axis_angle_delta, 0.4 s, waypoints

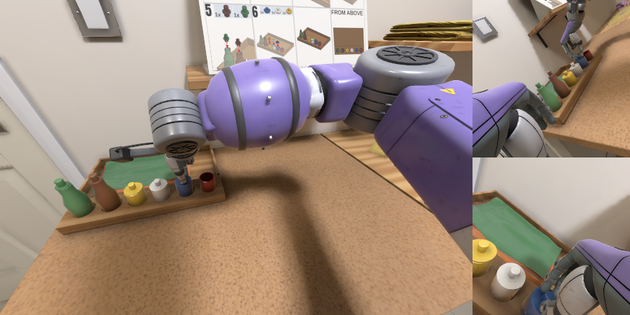R 553 14 85, 5 2 -100, 100 6 5, 9, tips 15 35 124, 24 58 125, 6 58 125, -10 43 56. L 414 389 98, 24 -24 -94, -66 67 -34, 51, tips 15 -14 124, 21 -80 125, 4 -80 125, -13 -81 122. Base. Head -17 36. Camera 214 -26 370, 77 -24 -59, -29 -96 0

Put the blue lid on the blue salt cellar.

right position: 0.0 0.0 0.0; gripper: 2.7; thumb: 0.0 -1.1 0.0; index: 0.0 0.8 0.0; middle: 0.0 0.9 0.0; ring: 0.0 -0.1 0.5
left position: 0.0 0.0 0.0; gripper: 5.1; thumb: 0.0 0.0 0.0; index: 0.0 0.1 0.0; middle: 0.0 0.1 0.0; ring: 0.0 0.1 0.0
